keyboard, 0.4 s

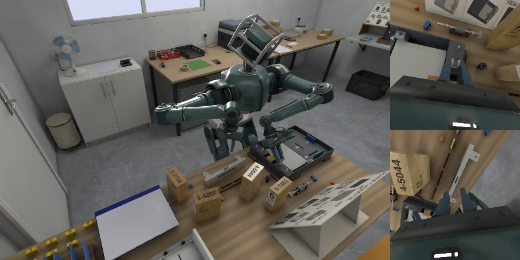R 143 684 751, 0 100 0, -94 0 34, 26. L 425 805 796, 34 73 -59, -86 -1 -50, 19. Base. Camera 1673, -1 61 79, 100 2 0

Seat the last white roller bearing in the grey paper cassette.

L> f10 x19
